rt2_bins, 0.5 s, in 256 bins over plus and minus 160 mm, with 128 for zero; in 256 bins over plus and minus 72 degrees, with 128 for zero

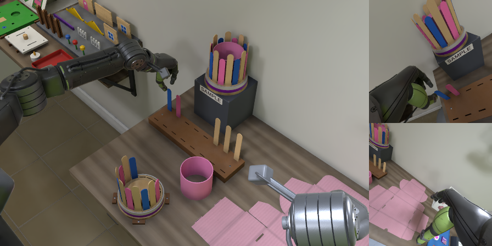R 453 -319 398, 0 0 -100, 100 0 0, 96, tips 15 -12 123, 21 106 124, 4 106 125, -13 107 122, -28 104 102. L 720 338 143, 11 1 -99, -99 -8 -11, 8, tips 15 -30 124, 15 -63 125, 6 -43 74, -10 -40 66, -22 -39 59. Base. Camera 72 -393 1015, 48 49 -73, 71 -70 0

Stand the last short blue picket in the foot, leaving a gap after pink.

0 128 128 128 128 128 128 0 128 128 128 128 128 128 128 128 128 128 128 128 128 128 128 129 129 124 128 128 129 237 128 126 128 128 129 128 128 128 128 128 128 128 128 128 128 128 128 128
